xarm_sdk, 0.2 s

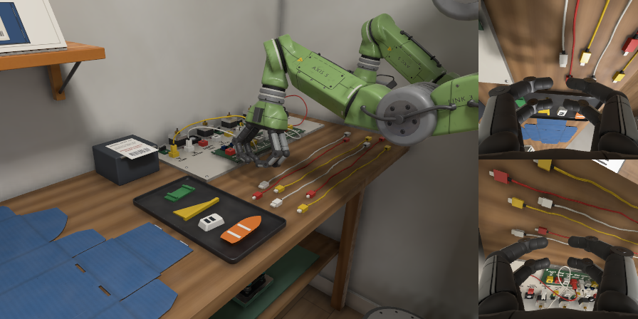R 403 -184 88, 12 12 -99, -34 94 7, 27, tips 18 -21 130, 18 22 131, -18 21 131, -18 -21 131. L 435 233 61, 0 29 -96, -100 -7 -2, 17, tips 18 18 130, 18 -15 129, -18 -15 129, -18 16 129. Base. Camera -28 831 416, 60 -69 -41, -75 -66 1
right.set_servo_cartesian([403.1, -183.8, 88.2, 175.8, 8.8, -160.8])
right.set_gripper_position(182)
right.move_thumb(18.1, -21.3, 130.2)
right.move_index(18.4, 21.7, 130.6)
right.move_middle(-18.4, 21.3, 130.7)
right.move_ring(-18.4, -20.9, 130.5)
left.set_servo_cartesian([435.2, 233.2, 60.7, -179.0, 17.1, -85.9])
left.set_gripper_position(116)
left.move_thumb(18.3, 18.2, 129.6)
left.move_index(18.4, -15.0, 128.8)
left.move_middle(-18.4, -15.4, 128.8)
left.move_ring(-18.4, 15.6, 128.7)
base.move(0.0, 0.0, 0.0)

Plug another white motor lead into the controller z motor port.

right.set_servo_cartesian([403.2, -183.8, 88.2, 175.8, 8.8, -160.8])
right.set_gripper_position(184)
right.move_thumb(18.1, -22.0, 129.9)
right.move_index(18.4, 21.5, 130.6)
right.move_middle(-18.4, 20.6, 130.6)
right.move_ring(-18.4, -20.2, 130.4)
left.set_servo_cartesian([427.5, 229.2, 37.2, -180.0, 17.8, -85.9])
left.set_gripper_position(160)
left.move_thumb(18.3, 19.9, 130.9)
left.move_index(18.4, -19.9, 130.7)
left.move_middle(-18.4, -20.3, 130.7)
left.move_ring(-18.4, 20.4, 130.6)
